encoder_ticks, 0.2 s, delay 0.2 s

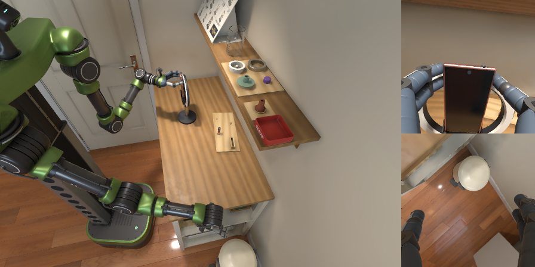R joints 6 40 50 8 -111 12, 691 -275 865, 30 -4 -95, 90 -31 29, 126, tips 0 -75 146, 12 74 147, -12 74 147. L joints 61 -3 124 88 -86 30, 477 499 1171, 97 26 0, 26 -97 0, 65, tips 0 42 145, 12 -40 146, -12 -40 146. Torso joints 665. Base. Camera 639 -552 1917, -2 64 -77, 100 5 1
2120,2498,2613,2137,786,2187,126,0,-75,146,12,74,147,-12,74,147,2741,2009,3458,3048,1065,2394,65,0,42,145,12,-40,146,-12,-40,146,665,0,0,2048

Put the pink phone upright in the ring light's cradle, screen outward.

2120,2498,2613,2137,786,2187,126,0,-75,146,12,74,147,-12,74,147,2742,2001,3442,3050,1065,2371,50,0,19,142,12,-22,143,-12,-21,143,665,0,0,2048
